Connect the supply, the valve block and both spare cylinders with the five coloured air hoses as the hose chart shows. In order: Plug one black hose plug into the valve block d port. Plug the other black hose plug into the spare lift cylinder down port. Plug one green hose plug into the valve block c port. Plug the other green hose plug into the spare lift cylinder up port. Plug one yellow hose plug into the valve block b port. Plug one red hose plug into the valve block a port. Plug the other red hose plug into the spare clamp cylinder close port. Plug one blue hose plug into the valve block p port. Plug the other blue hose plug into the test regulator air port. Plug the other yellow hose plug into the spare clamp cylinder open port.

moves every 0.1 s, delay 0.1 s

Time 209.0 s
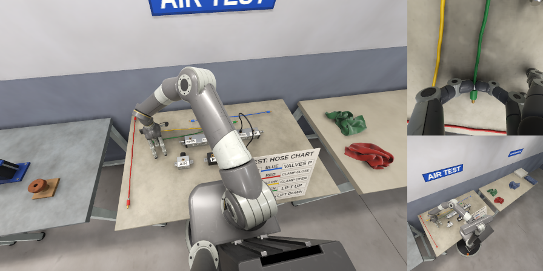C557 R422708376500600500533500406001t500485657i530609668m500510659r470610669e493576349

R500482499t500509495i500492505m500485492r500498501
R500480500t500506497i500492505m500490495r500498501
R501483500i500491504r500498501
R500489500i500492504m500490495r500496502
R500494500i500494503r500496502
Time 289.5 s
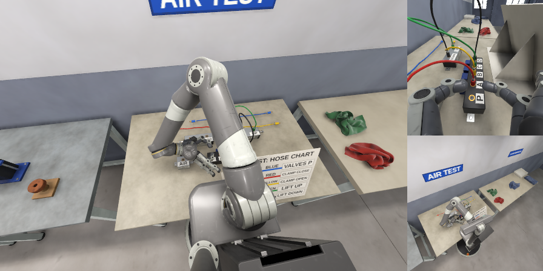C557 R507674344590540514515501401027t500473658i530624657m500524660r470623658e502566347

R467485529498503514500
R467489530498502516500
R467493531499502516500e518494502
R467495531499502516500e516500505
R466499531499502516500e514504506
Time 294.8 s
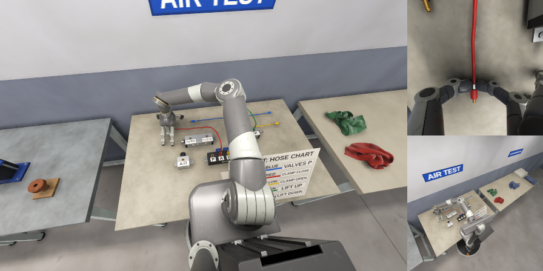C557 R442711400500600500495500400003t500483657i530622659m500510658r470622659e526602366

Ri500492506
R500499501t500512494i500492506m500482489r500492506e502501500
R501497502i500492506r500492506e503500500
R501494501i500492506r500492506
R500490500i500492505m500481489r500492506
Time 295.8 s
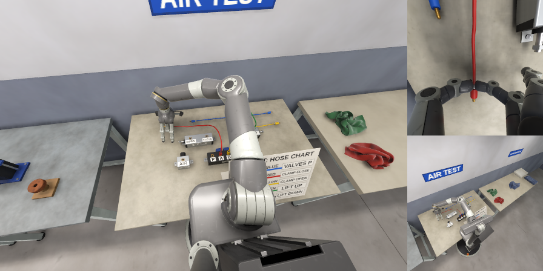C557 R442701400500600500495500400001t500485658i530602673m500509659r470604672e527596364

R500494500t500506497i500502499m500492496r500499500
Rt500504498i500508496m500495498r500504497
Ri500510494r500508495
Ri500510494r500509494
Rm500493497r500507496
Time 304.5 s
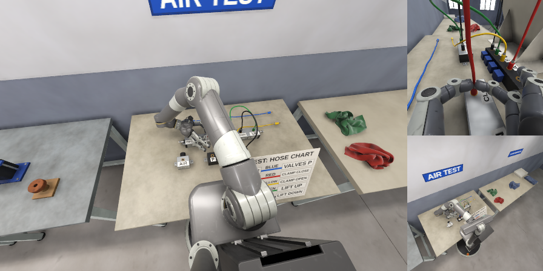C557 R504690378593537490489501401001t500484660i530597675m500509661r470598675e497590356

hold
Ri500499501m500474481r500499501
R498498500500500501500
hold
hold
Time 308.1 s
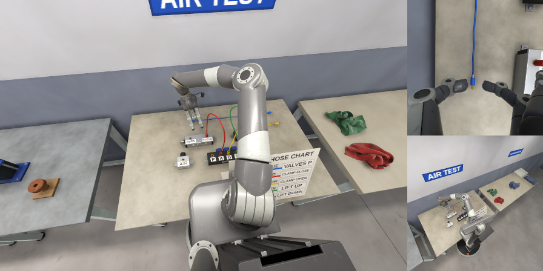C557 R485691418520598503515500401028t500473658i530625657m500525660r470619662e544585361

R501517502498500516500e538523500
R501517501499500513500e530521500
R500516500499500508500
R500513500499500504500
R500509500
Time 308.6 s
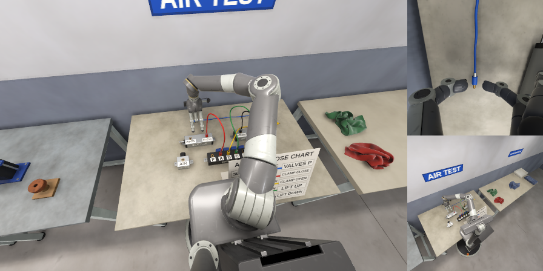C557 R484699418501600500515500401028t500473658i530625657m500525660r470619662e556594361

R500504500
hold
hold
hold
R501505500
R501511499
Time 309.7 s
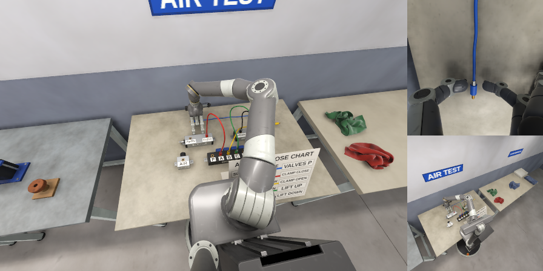C557 R485709418500600500516500401028t500473658i530625657m500525660r470619662e556601363

R500507500
Rr500506495
Rr500506494
Rr500506494
Rm500500501
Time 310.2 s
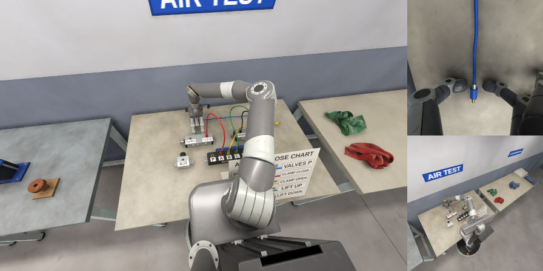C557 R485711418500600500516500401027t500474657i530625657m500524659r470622659e556602363

Rt500503501m500497501r500503497
Rt500504501m500496501
Rm500496501r500503497
Rt500504500m500496500
Rm500496500
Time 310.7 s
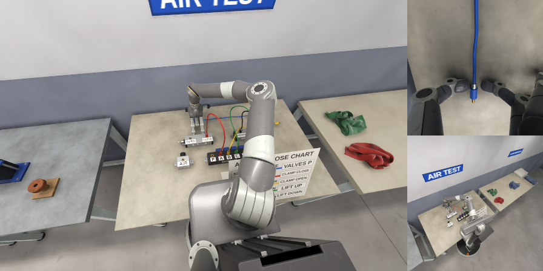C557 R485711418500600500516500401019t500477658i530625657m500520660r470622660e556602363

Rt500503500m500496500
Rt500503501m500496501
Rt500503501m500496501
Rt500503501m500496501
Rt500504500m500495500
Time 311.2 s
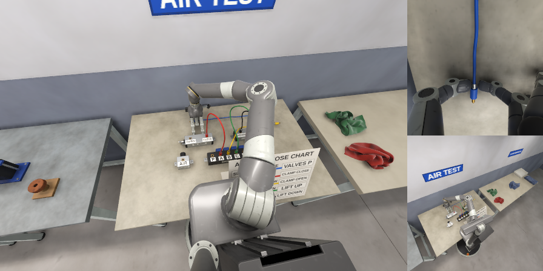C557 R485711418500600500516500401010t500481658i530625657m500514660r470621660e556602363

Rt500504500m500495500
Rt500504500m500495500
Rt500501499i500499501m500497498r500503498
Rt500505496i500494505m500490493r500499500
Rt500511493i500493506m500481488r500496504
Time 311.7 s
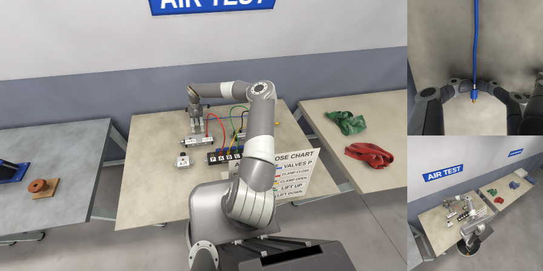C557 R485711418500600500516500401004t500483657i530623658m500511659r470622659e556602363

Rt500512493i500492506m500480488r500492506
Rt500512494i500492506m500481489
Ri500492506r500492506
Ri500492506r500492506
R500500501
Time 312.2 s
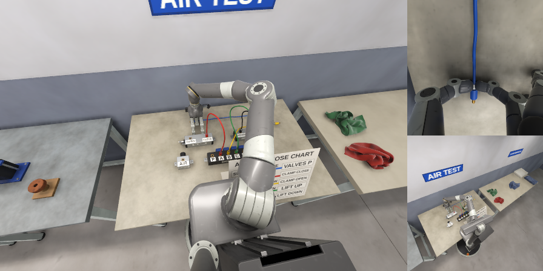C557 R485711418500600499516499401002t500484657i530618662m500509659r470618662e555602363

R500497501
R500494501t500512494i500492505m500481489r500492506
R501491501i500492505r500492505
R500485501i500492505r500492505
R500481500t500513493i500492505r500492505
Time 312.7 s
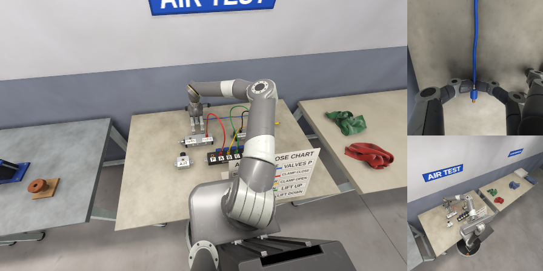C557 R485706418500600500516500401001t500485657i530608669m500509659r470608669e556599362

R500481499i500492505m500480488r500492505
R500483500i500492504r500492505
R500488501i500491504r500494503
R500494500
Re503503500
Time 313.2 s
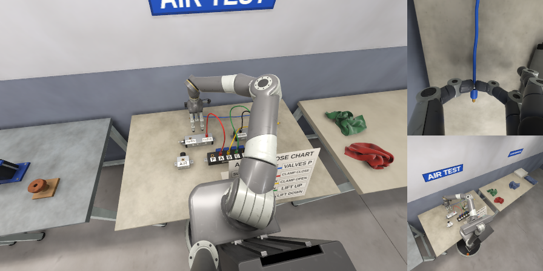C557 R485699418500600500516500401001t500485657i530596675m500509660r470598675e557593361

Rr500498501
hold
hold
R498498497
R496495493
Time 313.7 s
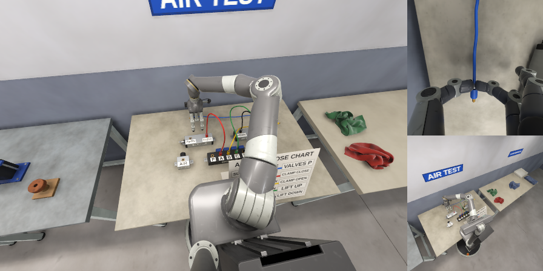C557 R484699417500600500516500401001t500485657i530595676m500509660r470596676e557594361

R492490487
R488485480
R484481474
R482478469
R482477463499498500500e502482493
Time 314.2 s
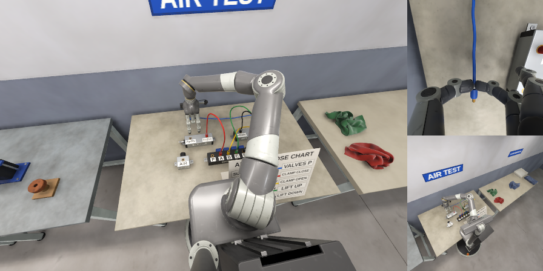C557 R477690406500600501516500401000t500485658i530595676m500509660r470596676e557586358

R485478457499497500500e505483492
R492482453500496500500e509482490
R498485451500495500500e511482489
R500487450499494500500e511484489
R500486451498494500500e510485489
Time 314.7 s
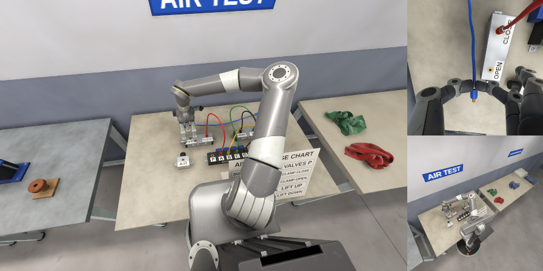C557 R473681380500600501524501403000t500485658i530595676m500509659r470596676e562576353

R500481455499495499500e507482488
R500474462500496497500e500477487
R498468474502498492500e483470488
R495466485505499486500e464464489
R490465491506499483500e452464488
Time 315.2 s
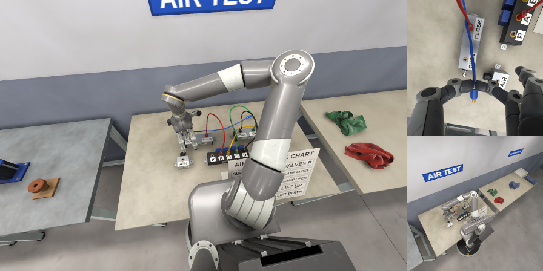C557 R473666362511599506530502405000t500485658i530595676m500509659r470596676e556562346

R489467491506498483500e448468486
R500486490507498483500e455478489
R513508489507498483500e463489495
R525520490507497483500e470496499
R532523491507496484500
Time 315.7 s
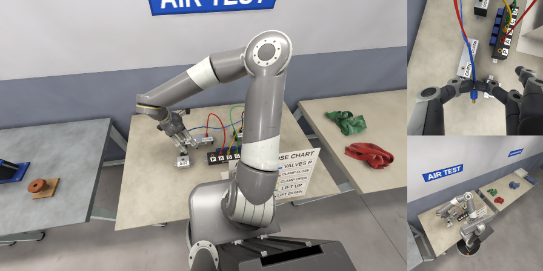C557 R477662357541589520536504407000t500485658i530595676m500509659r470596676e535551341

R536522490506496484500
R536520490506497483500
R534518491507496483500e471507504
R532517492507496483500e470511506
R531516492507496484500e467514507
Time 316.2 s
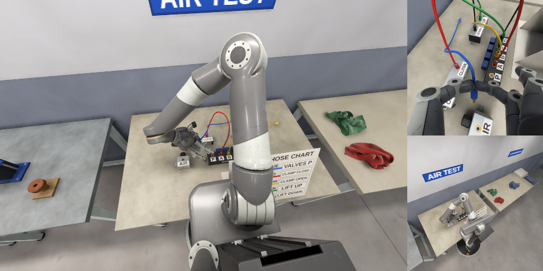C557 R497673353564570533544503410000t500485658i530595676m500509660r470596676e521554343

R530515492507496484500e464518507
R528514492507496483500e461522507
R526514493507497483500e460527507
R523514493506497486500e465529507
R519515494505497489500
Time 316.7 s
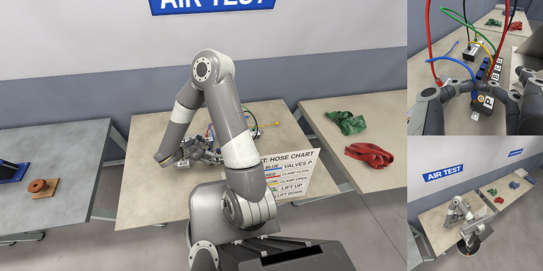C557 R512680349578543546551500414000t500485658i530595676m500509660r470596676e501566347

R514513496503499494500
R508511498501500498500
R504508499
R502504499
hold
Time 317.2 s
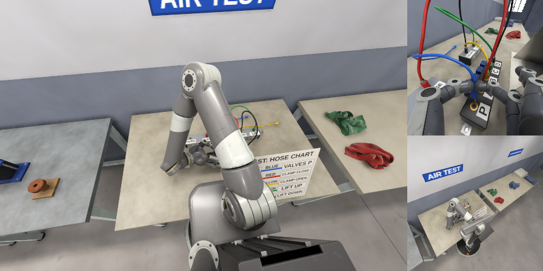C557 R517685348579537548552500414000t500485658i530595676m500509660r470596676e496573349

hold
hold
hold
hold
hold
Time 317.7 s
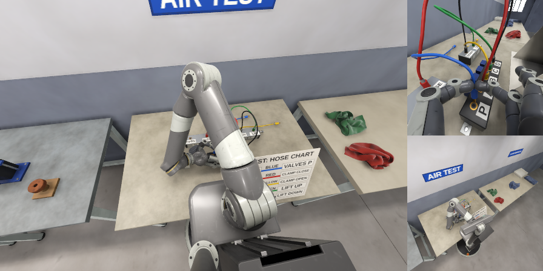C557 R517685348579538548552500414000t500485657i530595676m500509660r470596676e496573349

hold
R498503500
R496505499501501500500
R497506499
R499505500
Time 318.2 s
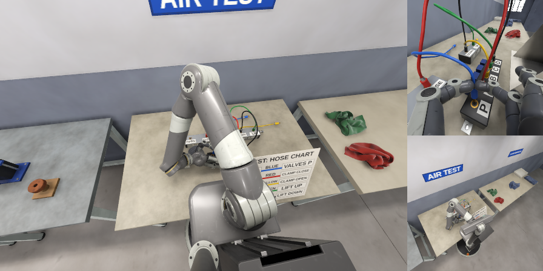C557 R516687348580537547551500414000t500485657i530595676m500509660r470596676e495575349

R499504499
R498503499
R498503499
R499503499
R499502499
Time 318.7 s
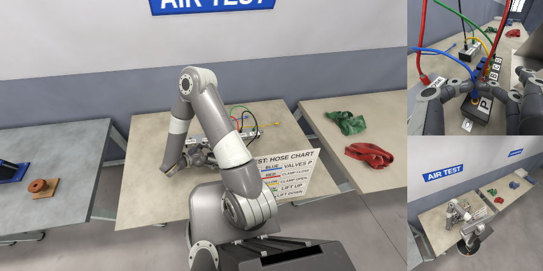C557 R515689347580537547551500414000t500485657i530595676m500509660r470596676e493577350

R497502498
R494501496
R492501494t500512494m500482489r500499500
R491502493t500510495i500503499m500485491r500501499e495506500
R491502493t500508496i500506498m500489493r500505497
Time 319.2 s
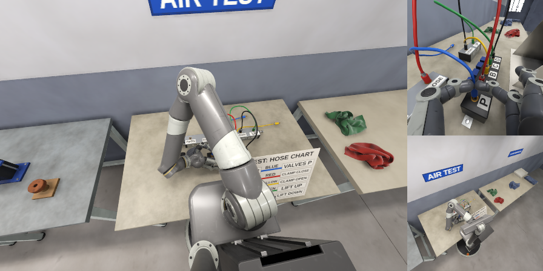C557 R513688346580537547551501414001t500485658i530595676m500509661r470595676e491578349

Rt500507497i500509496m500490494r500509496
R498501498t500508496i500508496m500488493r500509495
hold
Ri500504498m500486491r500503498
Rt500509495i500502499
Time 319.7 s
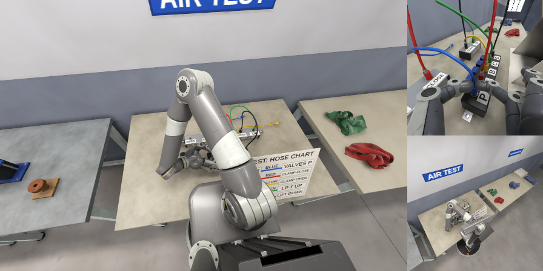C557 R511689345580537548551501414001t500485658i530605671m500510662r470605671e491578349

hold
Rt500510495i500498501m500484490r500499501
Rt500510494m500483489
R501502498t500511494
R502503497m500482488
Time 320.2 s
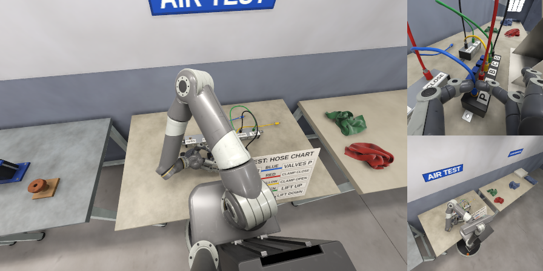C557 R511689345580537548551501414001t500485658i530605671m500510662r470605671e491578349

R502505498t500512493
R501506498m500481487r500499500
R499506498t500513493i500499501m500480487
R498507498
R499507498t500514492i500498501m500479485r500499501
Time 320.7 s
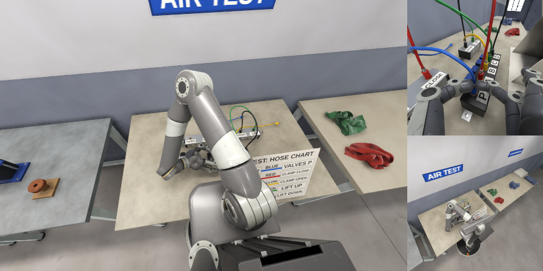C557 R511690344580537548551501414001t500485659i530604672m500509662r470604672e490580349

R499507498
R500509498t500515491i500498501m500477484r500497502
R500510498498499500500i500498501
R500511499t500516491i500497501m500476483r500497501
Rt500517490i500497501m500476482r500497501
hold
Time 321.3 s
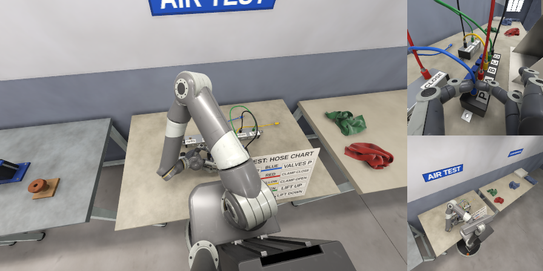C557 R512691345580536548550503414001t500485658i530599674m500509662r470599674e489581350

Ri500498501m500474481r500498501
hold
Rt500518489i500497502m500473480r500497502
R499510499
R499506499
R498501499
R499499499i500498500r500498500
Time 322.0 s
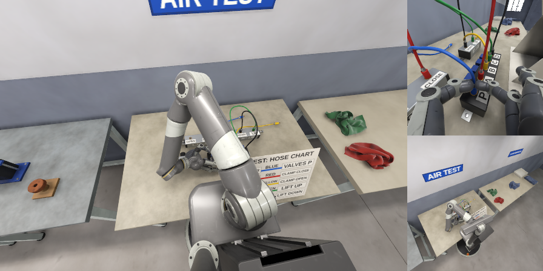C557 R511690344580537548551502414001t500485659i530596676m500509662r470596676e490580349

R499498499
R499497499
hold
hold
Rt500518488m500472479
Rt500515490i500504499m500476482r500504499
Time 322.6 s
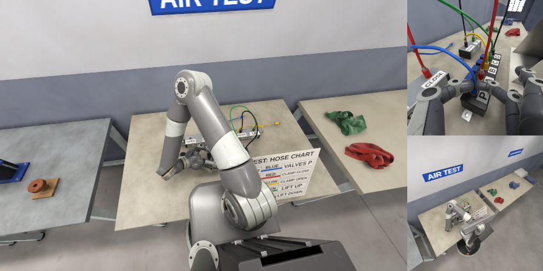C557 R511690344580537548551500414001t500486659i530594676m500510662r470594676e490579349

R500499498t500504496i500516492m500492491r500513493
Rt500492499i500524486m500509497r500524486
Rt500488500i500521487m500515498r500521487
Rt500487501i500515488m500516500r500515489
R499500500t500492500i500509493m500510501r500510492e502502502
R498498499500502500500t500497499m500503500
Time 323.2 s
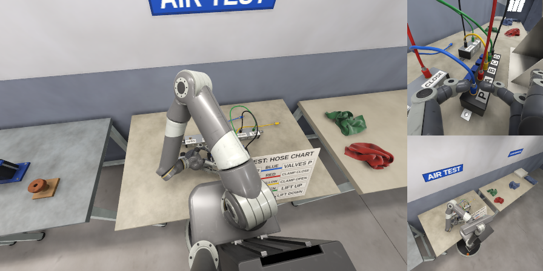C557 R511690344580537548551500414025t500475659i530620660m500523660r470619661e490579349

R495496498500504500500r500504497
R490493495500506500500
R485489492500509500500
R481482490500513500500
R479475491500515500500e504486495
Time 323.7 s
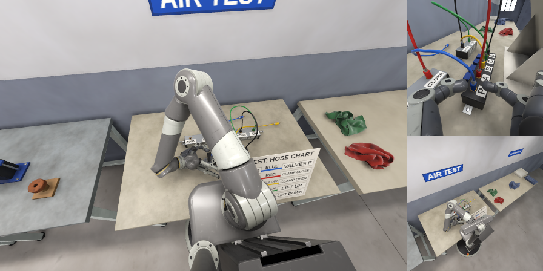C557 R506686341585537538541500409028t500473657i530625657m500525660r470625657e490576348

R479465496500513501500e510476492
R481458502501512503500e515467487
R486458507503513506500e522465487
R490462512504515507500e527468489
R494464515504517508500e528472490
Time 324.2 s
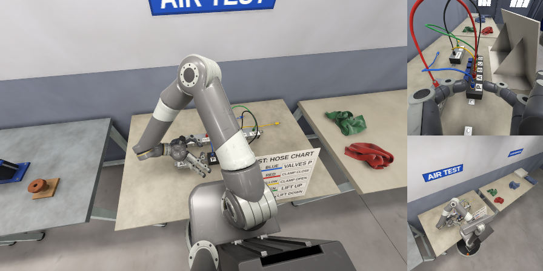C557 R496665341589543516516504401028t500473657i530625657m500525660r470625657e500560342

R496464516504517508500e527474489
R498464518505517507500e525476488
R499465519506517506500e522479487
R500466521506516506500e519481486
R502466522506516506500e517484487
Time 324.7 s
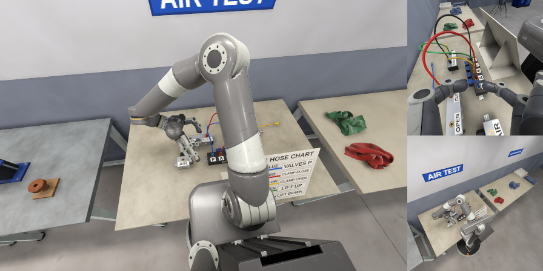C557 R494646350583556493483513402028t500473657i530625657m500525660r470625657e514547335

R505467523506517505500
R508468525506517504500
R510469527506517504500
R511470528506517504500
R514473529506517503500
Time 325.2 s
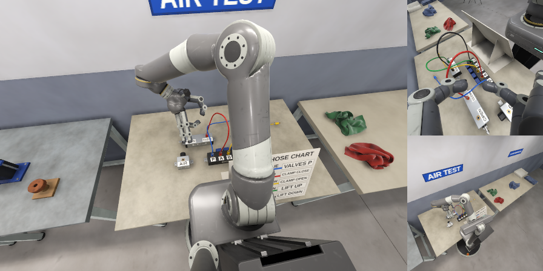C557 R497628363571566474451520415028t500473657i530625657m500525660r470625657e522540329

R517476531506517502500
R520480533506517502500e510503506
R522483533506517502500e511506509
R525488534506517502500
R526492534506517502500
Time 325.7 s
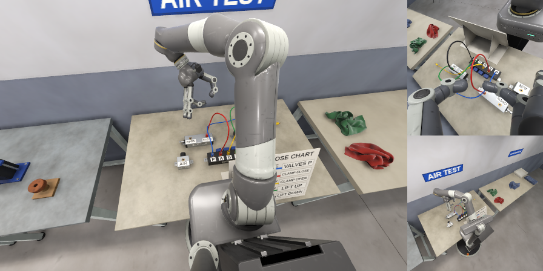C557 R506616380556573461425525439028t500473657i530625657m500525660r470625657e527542332

R527497533506517502500
R529501532506517501500
R530506531506517501500
R530510530506517502500
R529515528506517502500e521520518
